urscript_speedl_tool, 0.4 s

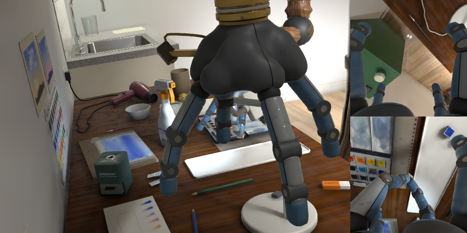R 141 469 1110, 0 100 0, -40 -1 -92, 0, tips 0 -9 178, 118 0 176, 0 8 177, -130 0 170. L 70 237 448, 0 100 0, -23 0 97, 195, tips 0 110 179, 110 0 179, 0 -110 179, -110 0 179. Base. Camera 526, -4 34 94, 99 12 0

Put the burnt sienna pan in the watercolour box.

speedl(in_tool([-0.101, -0.130, -0.012, 0.00, 0.00, 0.69]), a=5) # right
rq_move(255) # right
set_thumb([0.000, 0.000, 0.000]) # right
set_index([-0.004, 0.000, 0.003]) # right
set_middle([0.000, 0.000, 0.000]) # right
set_ring([0.004, 0.000, 0.001]) # right
speedl(in_tool([0.000, 0.000, 0.000, 0.00, 0.00, 0.00]), a=5) # left
rq_move(0) # left
set_thumb([0.000, 0.000, 0.000]) # left
set_index([0.000, 0.000, 0.000]) # left
set_middle([0.000, 0.000, 0.000]) # left
set_ring([0.000, 0.000, 0.000]) # left
set_base([0.000, 0.000, 0.000])
